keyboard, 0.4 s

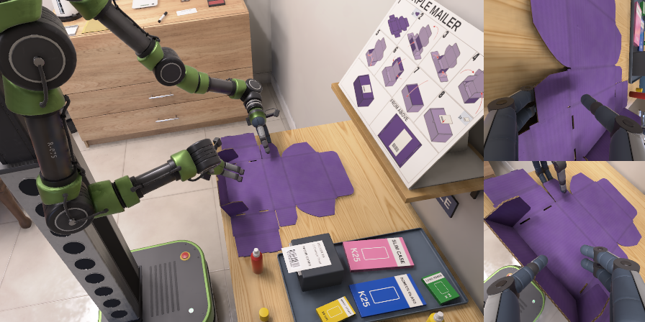R -100 843 837, 49 79 38, 82 -27 -50, 49, tips 0 -34 146, 12 32 147, -12 32 147. L 25 907 1026, 26 77 -58, -6 -59 -81, 50, tips 0 34 145, 12 -33 147, -12 -33 146. Base. Camera 945, -5 68 73, 100 8 0

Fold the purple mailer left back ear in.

R> d28 f41 w10 i3 e27 j7 z40 thumb 0 -20 0 index 0 20 0 middle 0 20 0 L> x1
